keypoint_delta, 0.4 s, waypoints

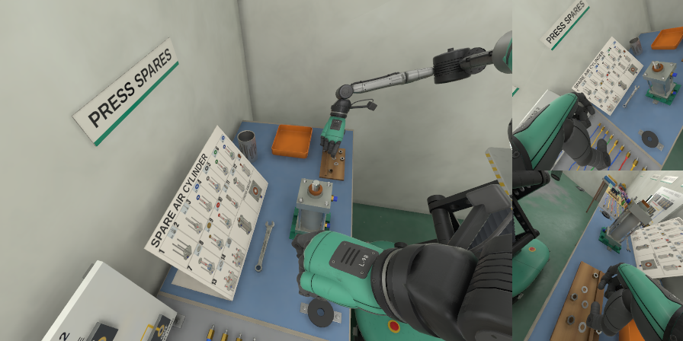R 237 681 682, 0 100 -2, -42 -1 -91, 14, tips 17 27 107, 17 67 108, 6 43 74, -10 40 66, -21 39 60. L 69 367 116, -1 100 0, 77 1 -64, 32, tips 16 -15 108, 16 -79 108, 6 -43 74, -10 -40 66, -21 -39 59. Base. Camera 729, -7 74 67, 100 10 0

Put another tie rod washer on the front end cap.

R504521506499501497502501505t500500500i500500500m500500500r500500500l500500500 L500500500t500500500i500500500m500500500r500500500l500500500 B500500500
